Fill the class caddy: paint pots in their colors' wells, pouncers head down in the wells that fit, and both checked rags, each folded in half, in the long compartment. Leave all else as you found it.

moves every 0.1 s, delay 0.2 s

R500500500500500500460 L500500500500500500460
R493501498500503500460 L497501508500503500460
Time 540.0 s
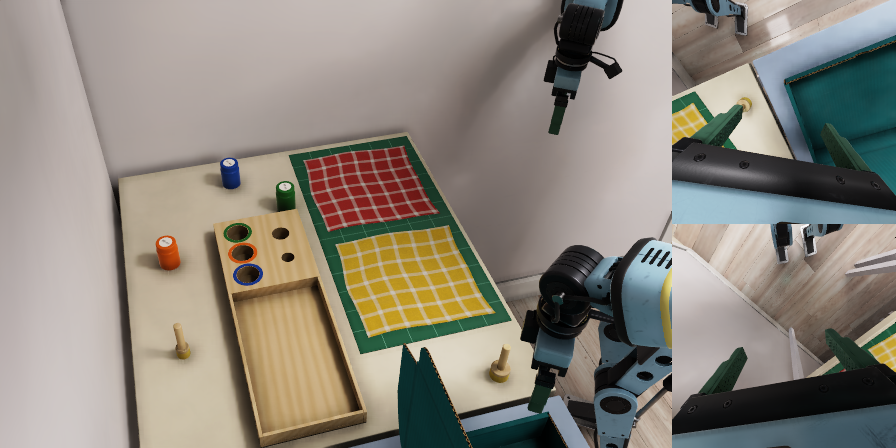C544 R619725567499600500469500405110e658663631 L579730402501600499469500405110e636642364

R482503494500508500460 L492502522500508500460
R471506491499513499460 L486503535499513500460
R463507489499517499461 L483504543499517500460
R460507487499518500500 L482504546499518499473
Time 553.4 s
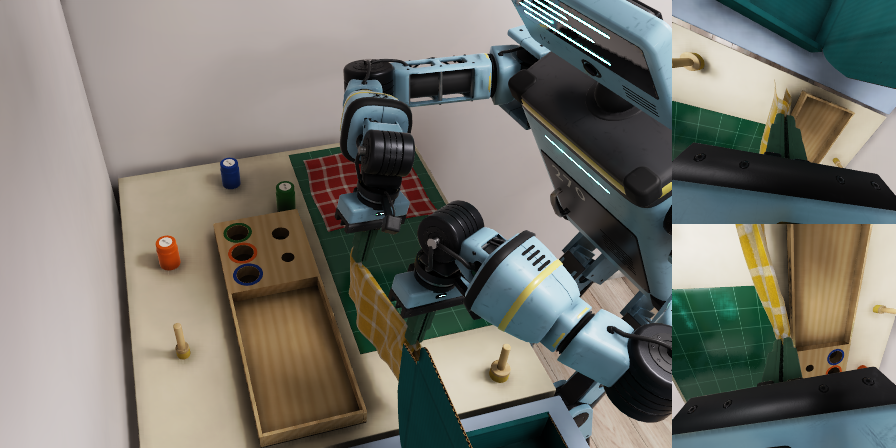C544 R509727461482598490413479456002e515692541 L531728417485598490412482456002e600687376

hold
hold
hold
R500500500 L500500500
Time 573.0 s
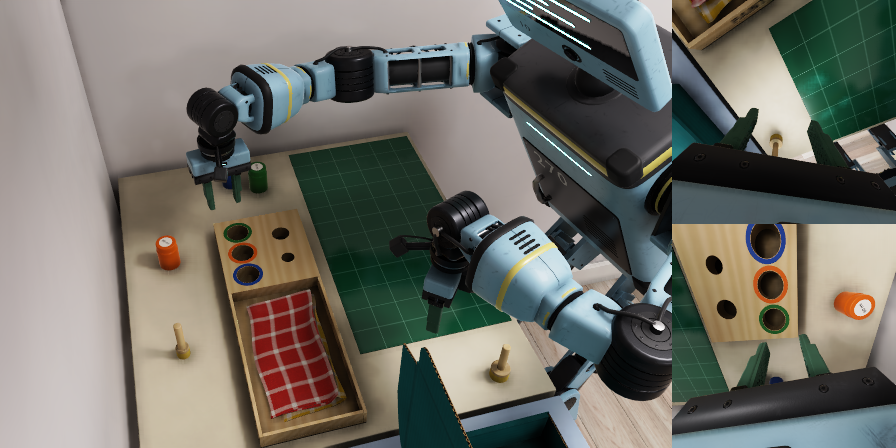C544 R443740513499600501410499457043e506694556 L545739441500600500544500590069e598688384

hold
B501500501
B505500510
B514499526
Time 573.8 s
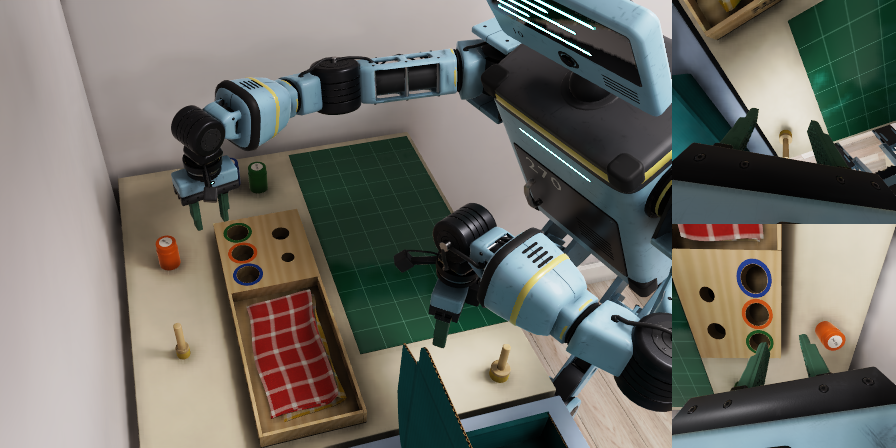C544 R436740487498600501416499446043e494694537 L546739427499600500533501594069e605688377

B532499559
B526499547
B517499531
B507500513
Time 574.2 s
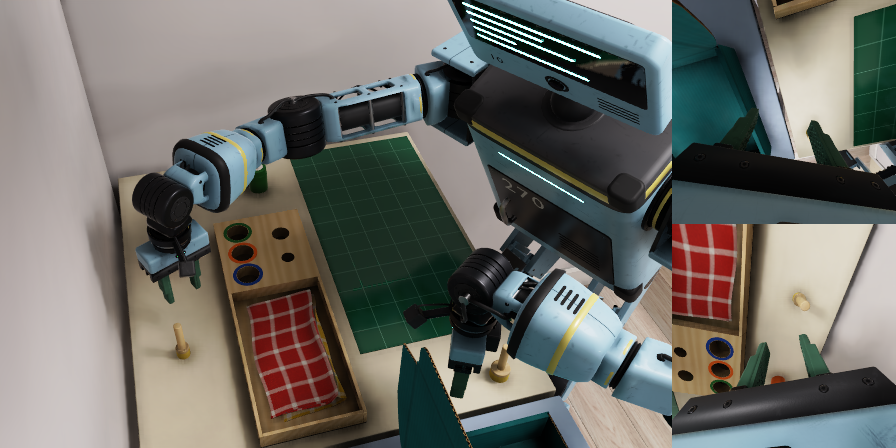C544 R432740446498600501426499433043e480694506 L550740406500600500516500599069e617688368

hold
R501498502
hold
hold
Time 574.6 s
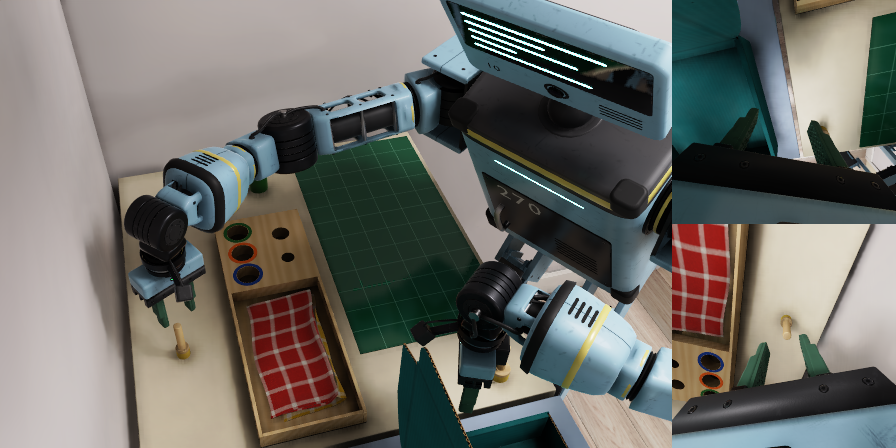C544 R432740441498600501428499431043e479694502 L552739404499600500514500599069e619688367

hold
hold
hold
R498510497
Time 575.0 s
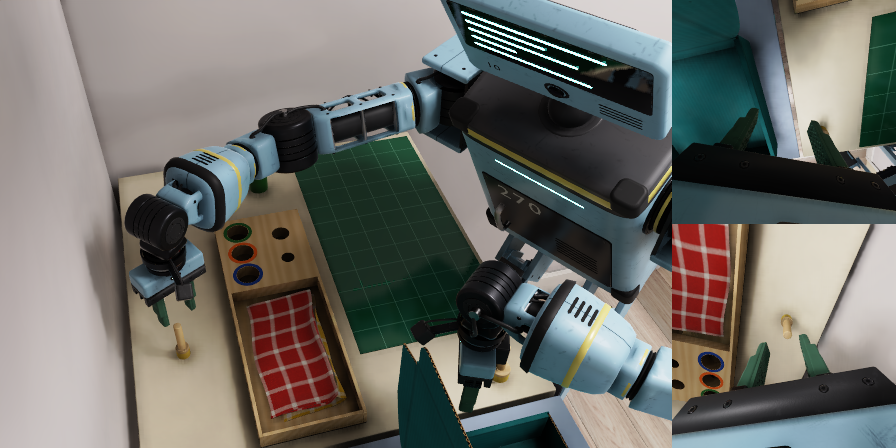C544 R432740441498600500428499431043e479694502 L552739404500600500514500599069e619688367

R496521493499500499500
R497527495
R499525498
R500522500
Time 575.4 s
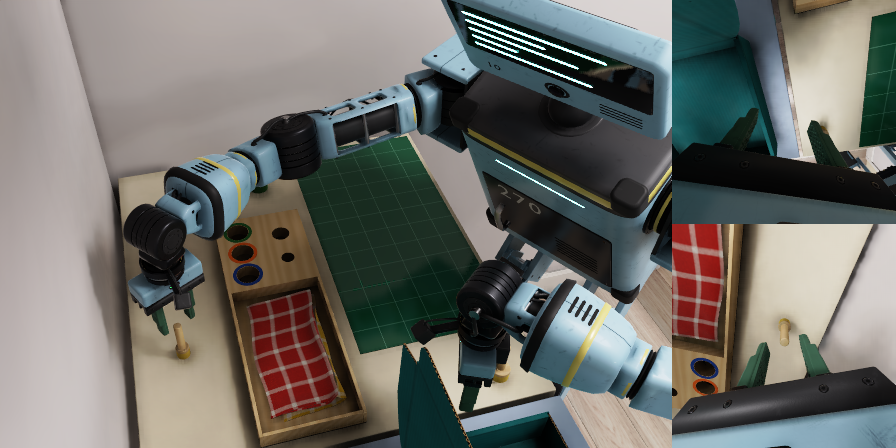C544 R431747439499600500428499431043e480696498 L552739404500600500514500599069e619688367

R500518500
R500511499
hold
hold
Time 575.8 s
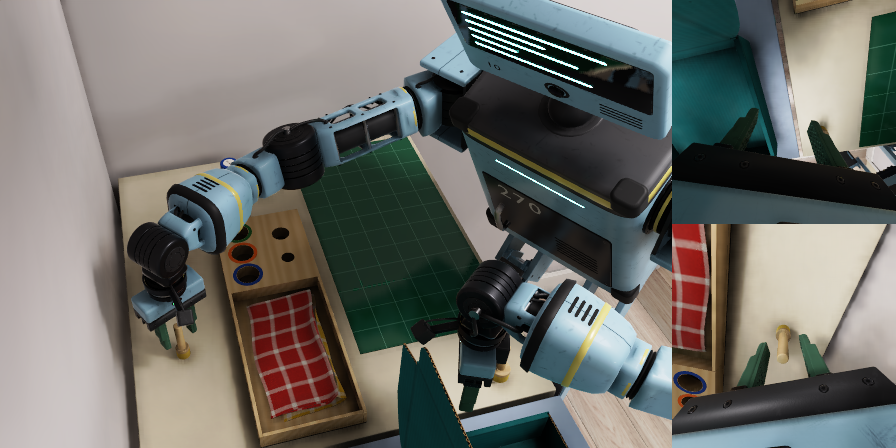C544 R430755439499600500428499431043e481700498 L552739404500600500514500599069e619688367

R500499501500500500460
R500500501500500500460
R500500500500500500461
hold
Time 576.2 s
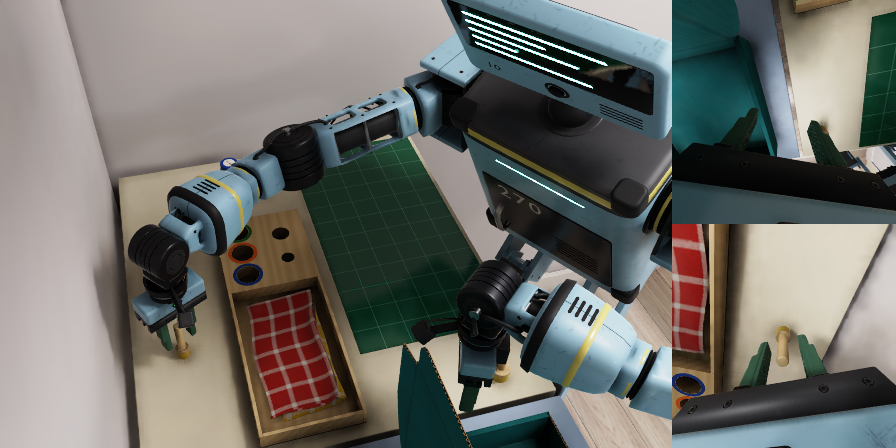C544 R430755439499600500428499431024e481700498 L552739404500600500514500599069e619688367

hold
hold
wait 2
R500483500
R502468502
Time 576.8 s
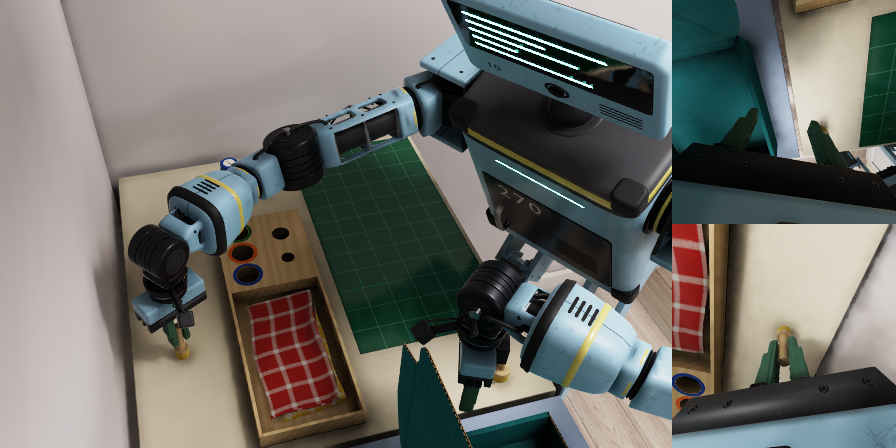C544 R430755439499600500428499431013e481700498 L552739404500600500514500599069e619688367

R508467510500498500500
R515478519500495500500e485496538
R520485526500494500500
R526492533501493499500
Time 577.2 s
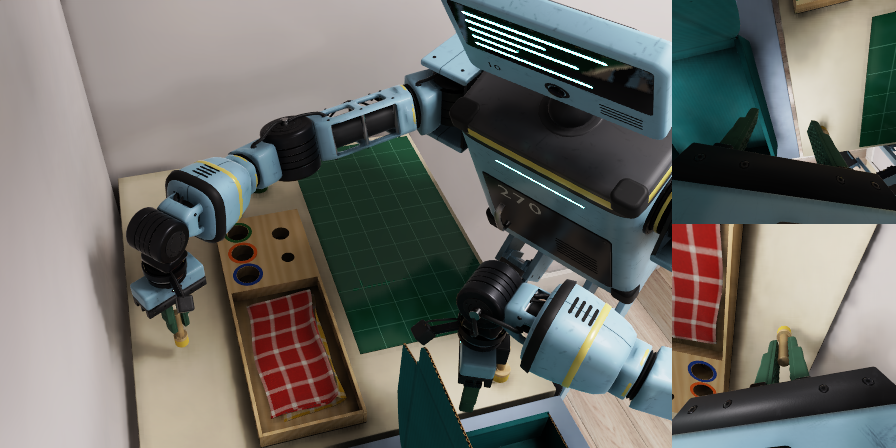C544 R433744442498600500429499429013e477697507 L552739404500600500514500599069e619688367

R531497538501491499500
R533499541500490499500
R534500542500490499500
R534500542501491499500e501498549
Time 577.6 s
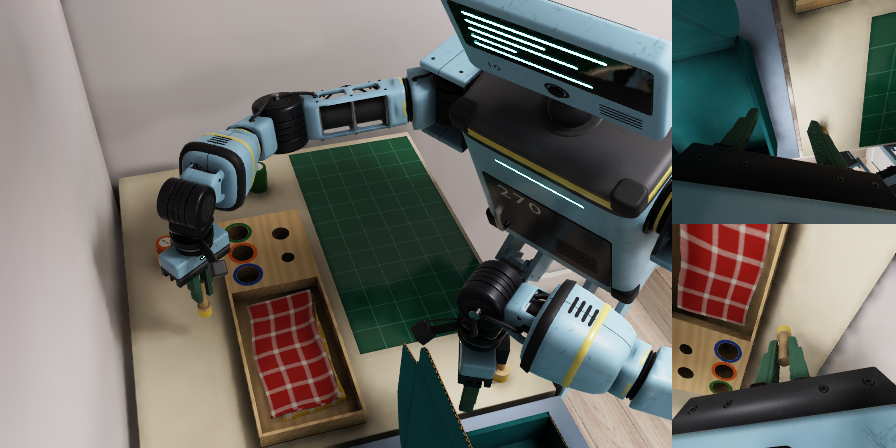C544 R445740456498600500438498421013e473699530 L552739404500600500514500599069e619688367

R534500541501491499500
R534500541500490499500
R534500541500490499500
R534500541501490499500
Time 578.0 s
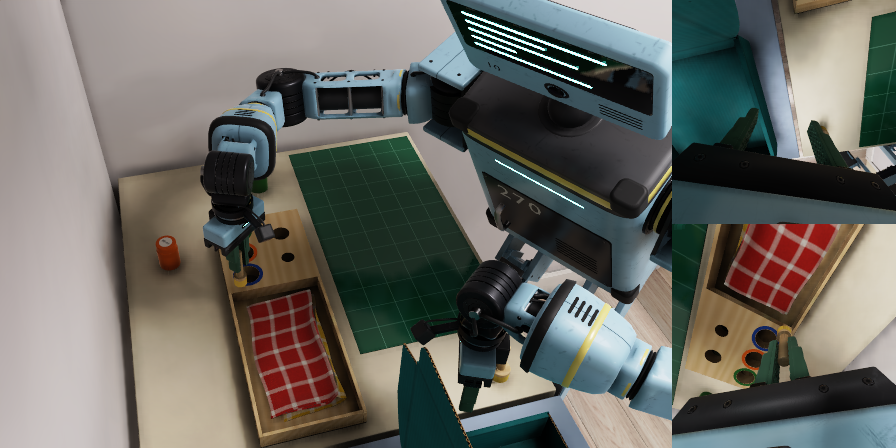C544 R459740474498600500450499414013e474699551 L552739404500600500514500599069e619688367

R531503538501491499500
R522510526500494499500
R513514515500497499500
R505510506
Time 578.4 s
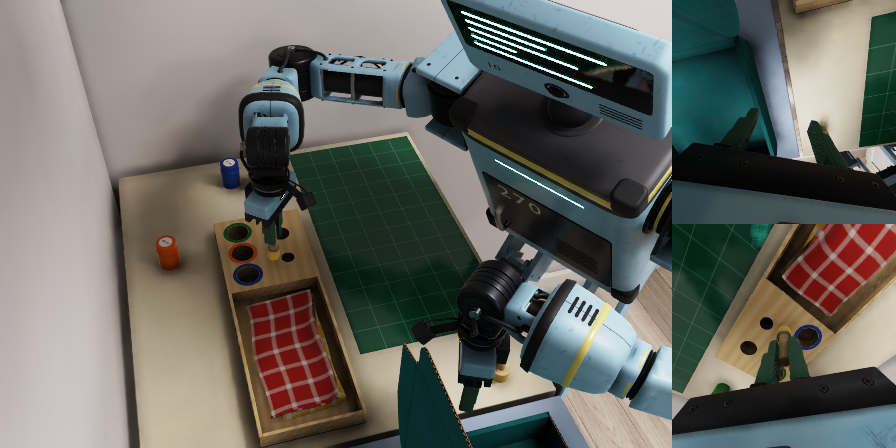C544 R473741490498600500462499408013e479697567 L552739404500600500514500599069e619688367

R501504501
R500501500
hold
hold
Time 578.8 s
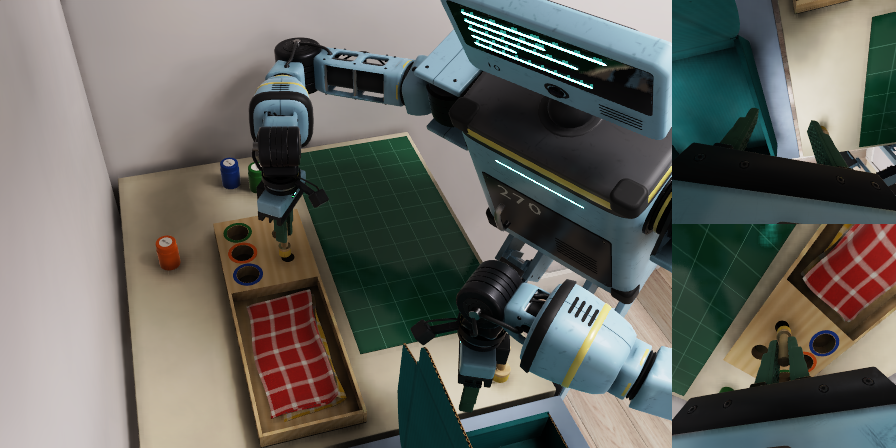C544 R475744493499600500463499407013e480697569 L552739404500600500514500599069e619688367

R503503500
R505505500
R504506500501500499500
R501507500
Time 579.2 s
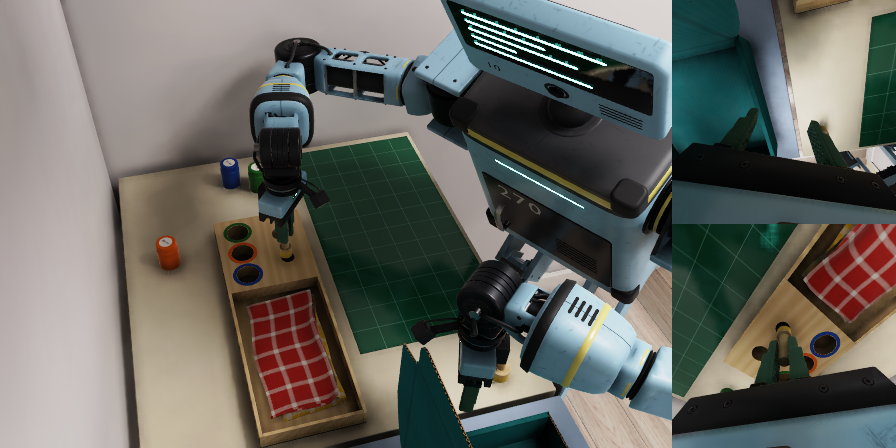C544 R476746493498600500463499407013e480697569 L552739404500600500514500599069e619688367

R500511500
R500514500
R500513500
R500510500
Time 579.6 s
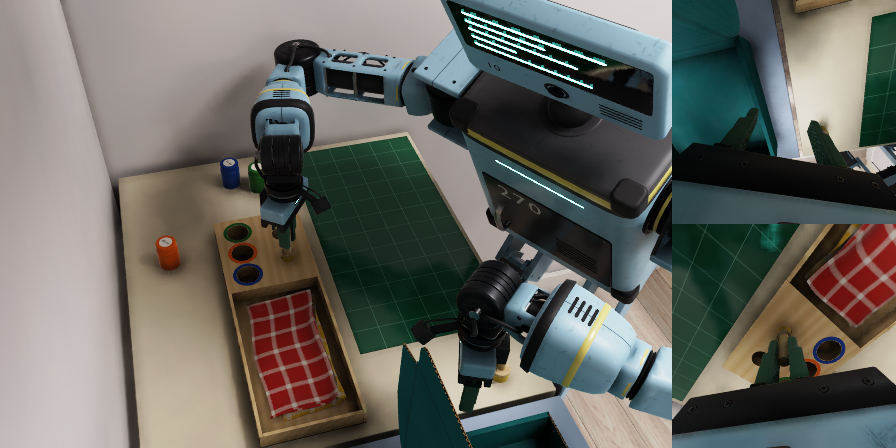C544 R476750493500600501463501407013e480699569 L552739404500600500514500599069e619688367

R500506500
hold
hold
hold
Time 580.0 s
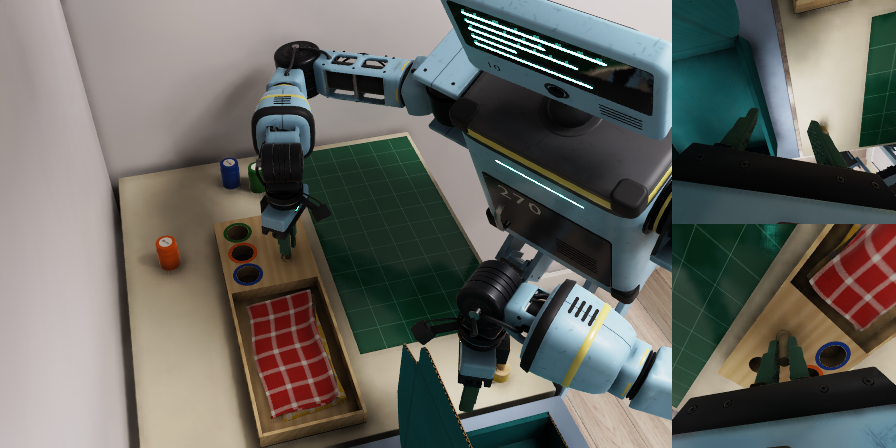C544 R476753493499600501463501407013e480699569 L552739404500600500514500599069e619688367

R500500500500500500515
hold
hold
hold
hold
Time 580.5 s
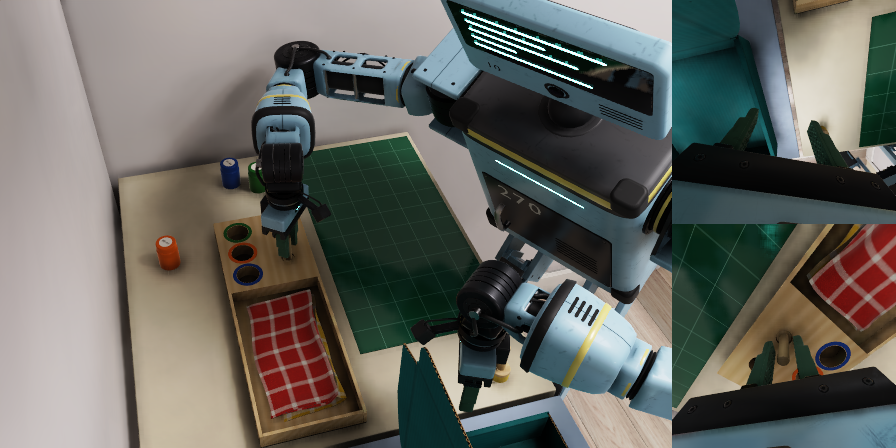C544 R476753493499600501463501407028e480699569 L552739404500600500514500599069e619688367

hold
R500483500
R499466500
R493458501e498486499
R485461501500500500540
R469479501
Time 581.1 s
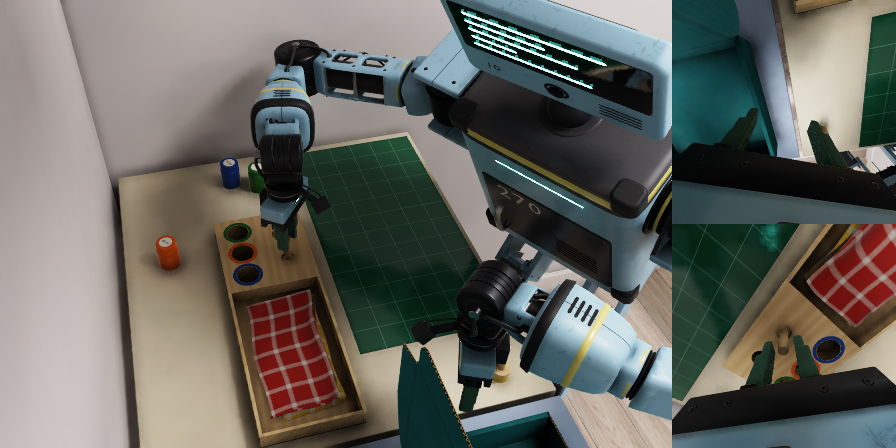C544 R476744493499600501463500407028e480696568 L552739404500600500514500599069e619688367

R456500502
R450511503
R449513502499500500500
R449513502
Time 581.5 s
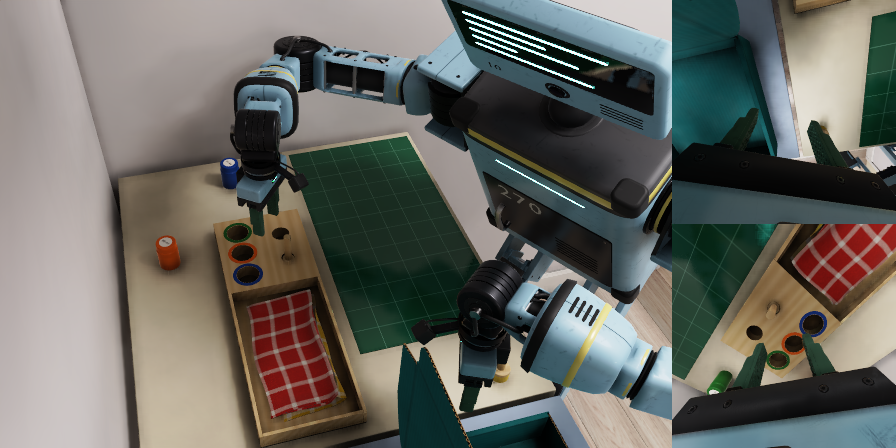C544 R461737494500600501463500407065e479695566 L552739404500600500514500599069e619688367

R448512502
R448513502
R449513502
R452513502
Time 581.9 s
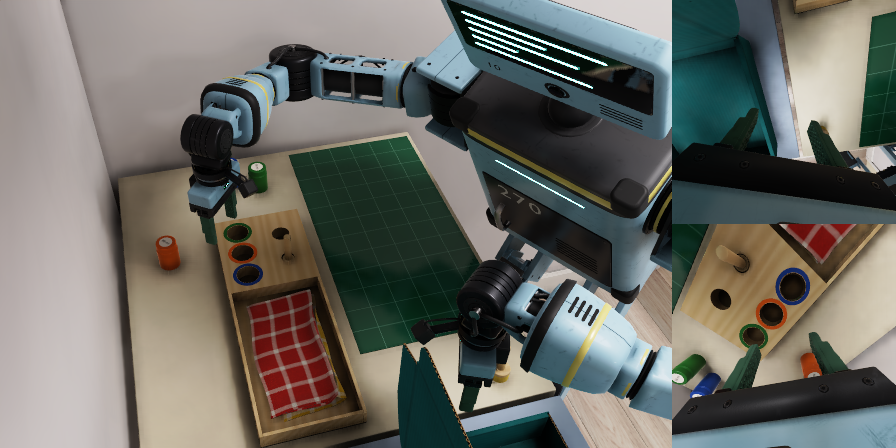C544 R439742495500600500463500407068e477698559 L552739404500600500514500599069e619688367

R456511502
R467508501
R479504500
R490502500
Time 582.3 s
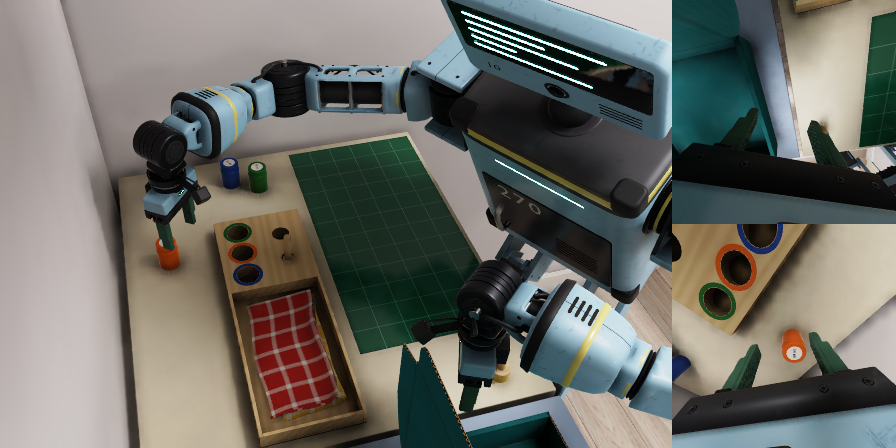C544 R419747496500600500463500407068e474699548 L552739404500600500514500599069e619688367

R496502500
hold
hold
hold
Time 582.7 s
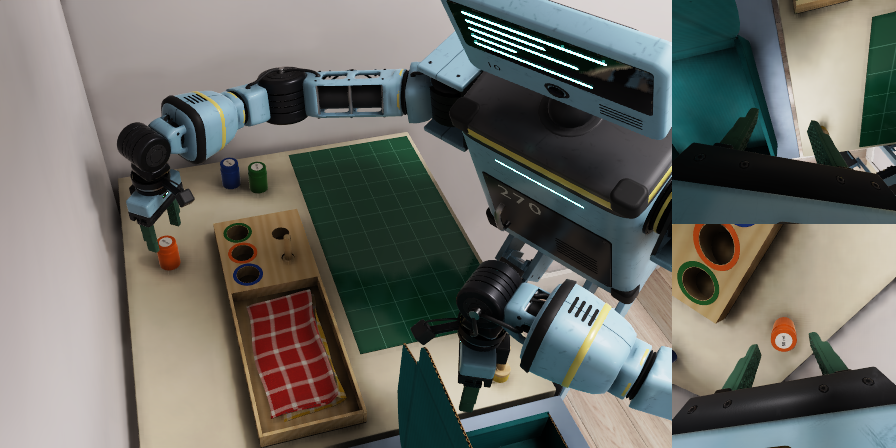C544 R416748496500600500463500407068e474700546 L552739404500600500514500599069e619688367

R499511501e501500502
R499522501
R499525501
R500521500
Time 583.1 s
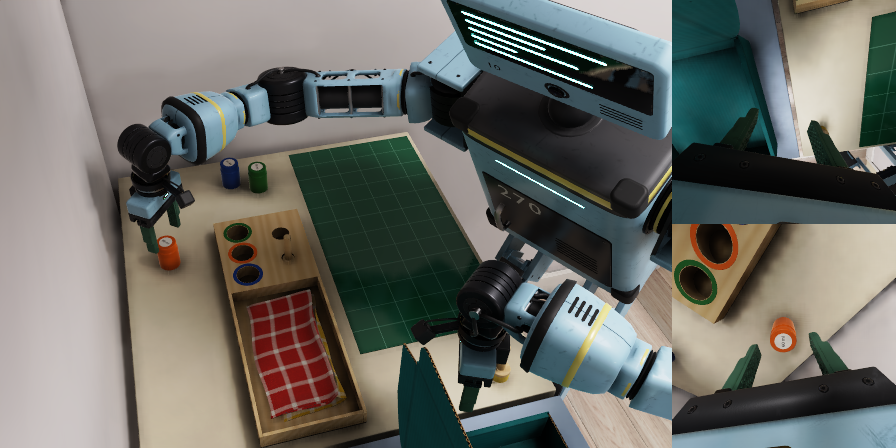C544 R415751496499600500463500407068e474700546 L552739404500600500514500599069e619688367

R500512500
hold
hold
R500500500500500500460
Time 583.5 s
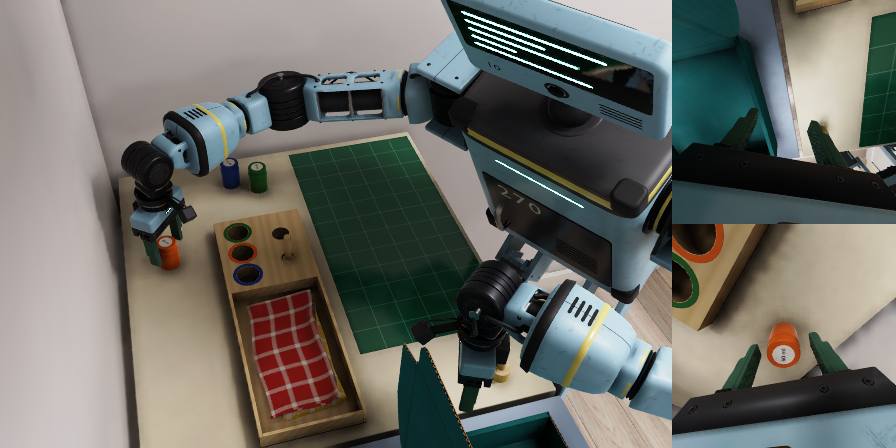C544 R415758496499600500463500407068e474702545 L552739404500600500514500599069e619688367

R500500500500500500460
R500500500500500500460
R500500500500500500460
R500500500500500500490
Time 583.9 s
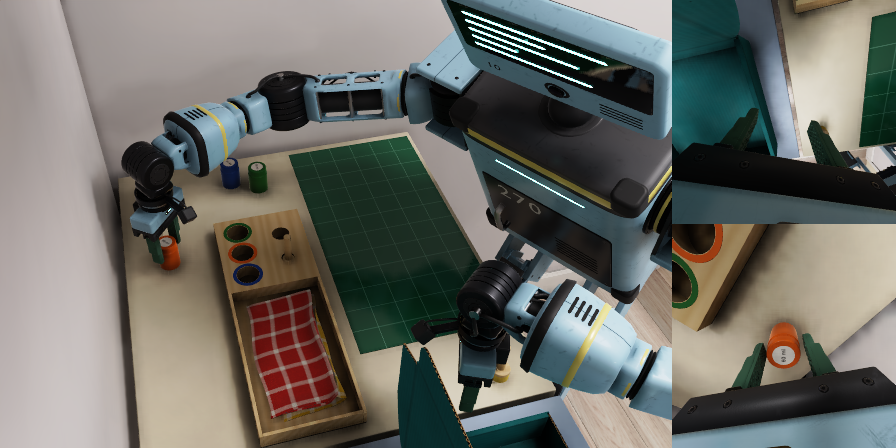C544 R415758496499600500463500407041e474702545 L552739404500600500514500599069e619688367

R500500500500500500490
R500500500500500500490
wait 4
R500482500
R504465500
R520463500
R538473501
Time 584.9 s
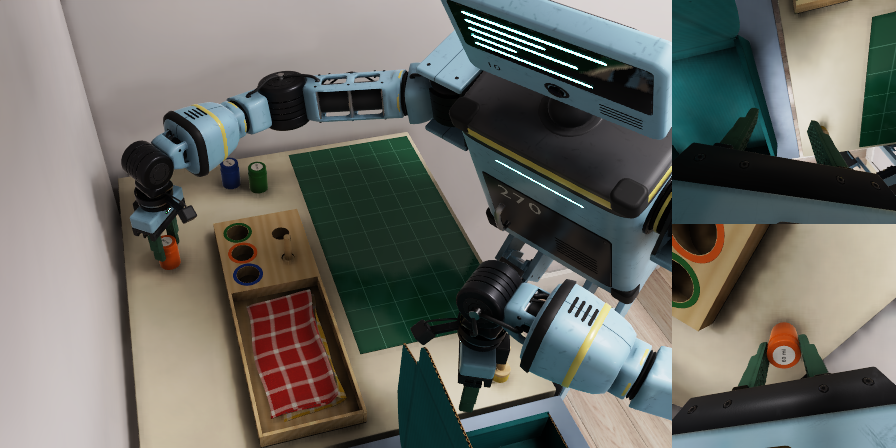C544 R415753496499600500463499407041e474700546 L551739404500600500514500599069e619688367

R549486501
R554495501
R555499500e509495528
R553501500e508494523
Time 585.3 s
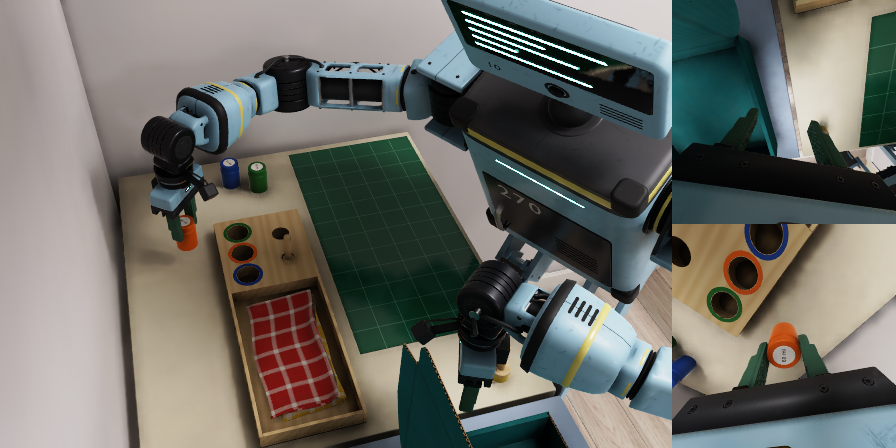C544 R432743496498600500463499407041e477698560 L552739404500600500514500599069e619688367

R540507500
R525514501
R511512500
R503506500500500500500
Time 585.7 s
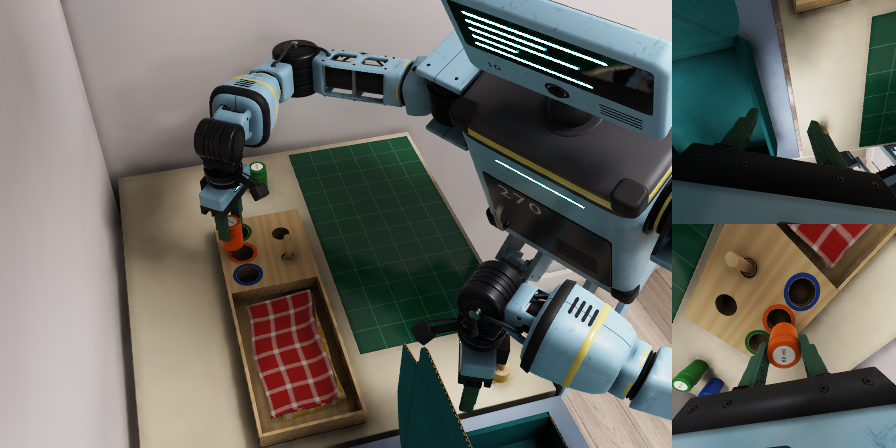C544 R451745496499600500463499407041e480697568 L552739404500600500514500599069e619688367

hold
hold
hold
R500502499
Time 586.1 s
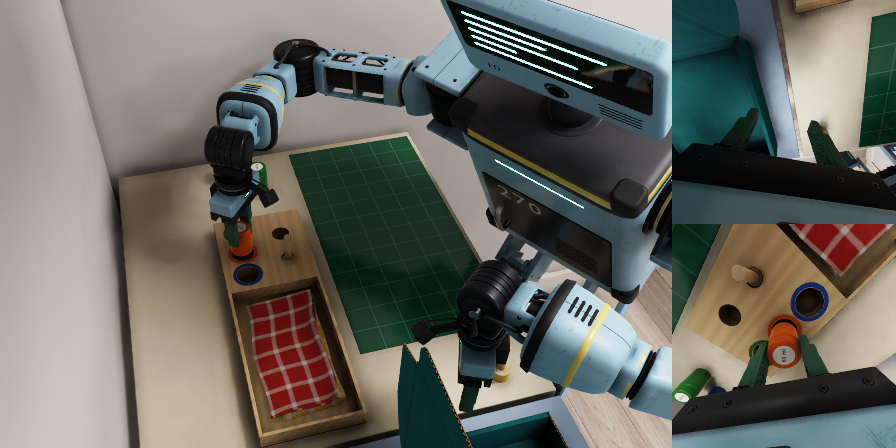C544 R453748496499600500463499407041e480697568 L552739404500600500514500599069e619688367

R500504498
R500506498
R500507499
R501511500
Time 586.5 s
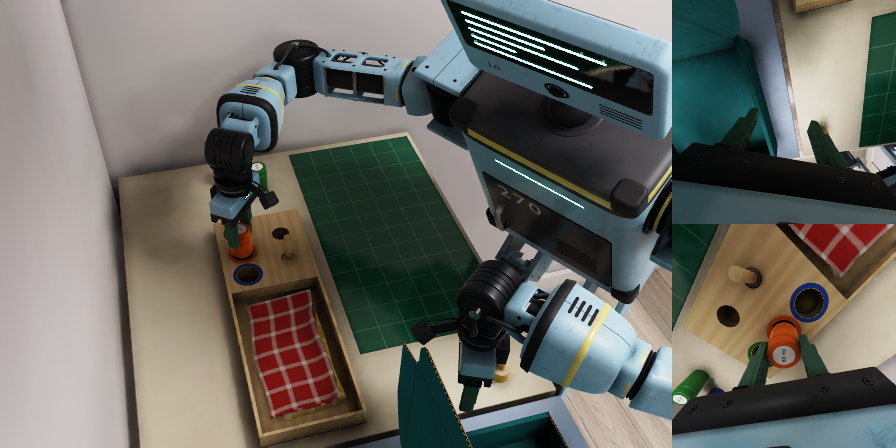C544 R453749496499600500463499407041e480698567 L552739404500600500514500599069e619688367

R501514500
R500513500
R500510500
R500506500
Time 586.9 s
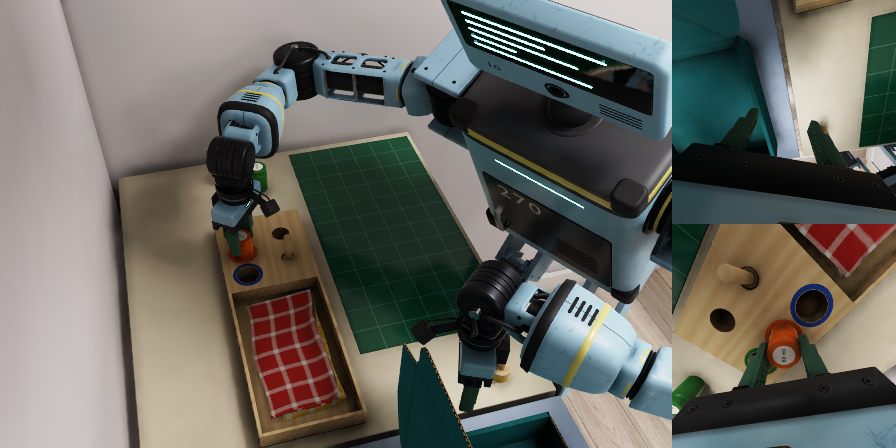C544 R453755496499600500463500407041e480699567 L552739404500600500514500599069e619688367

hold
hold
hold
R500500500500500500515
hold
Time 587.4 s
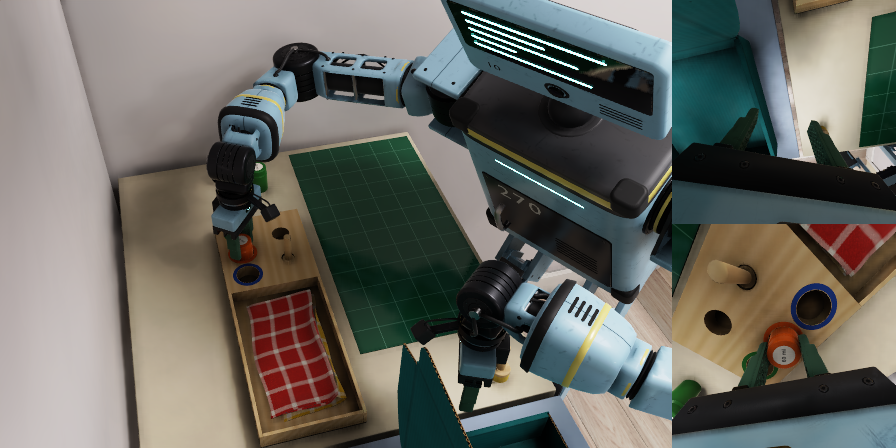C544 R453756496499600500463499407041e480700567 L552739404500600500514500599069e619688367

hold
hold
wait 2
R485494506500500500513 L506500494
R469488513 L513500488
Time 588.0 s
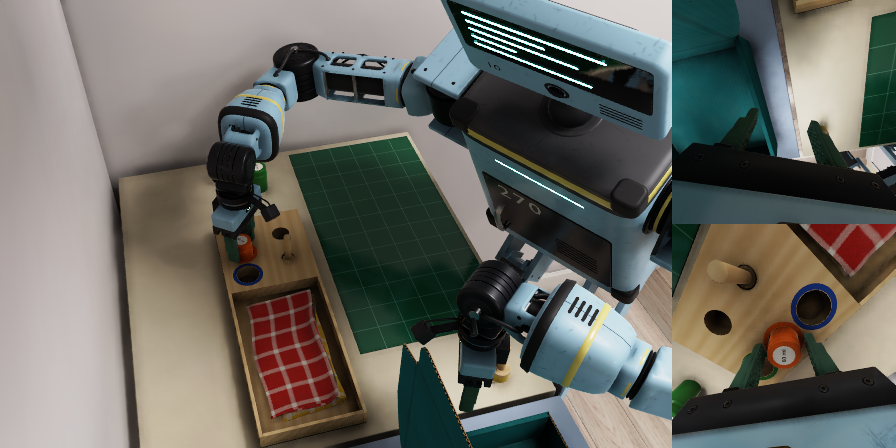C544 R453756496499600500463499407056e480700567 L552739404500600500514500599069e619688367

R458484519 L518500483
R453482521 L520500481
R451481522 L520500480
R452482521e494494487 L520500481
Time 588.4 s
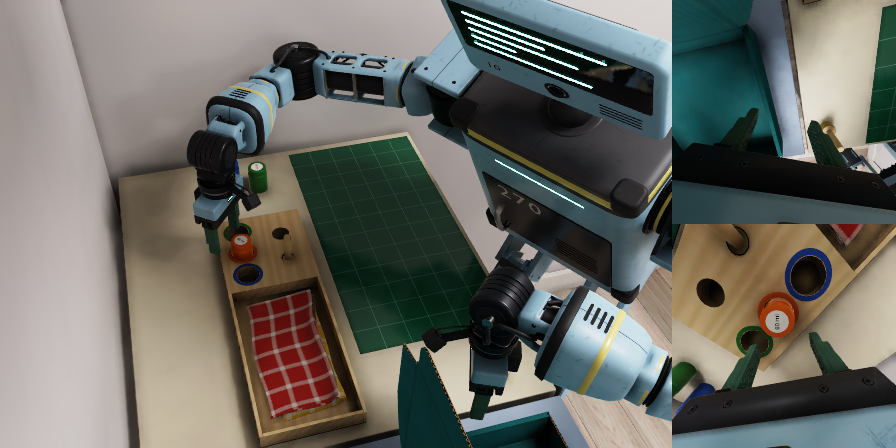C544 R439751502499600500463499407069e479698566 L557739398500600500514500599069e628689364

R452482521e493492483 L519499481
R454483520 L519499482
R465487515 L514499486
R477492510 L509500491
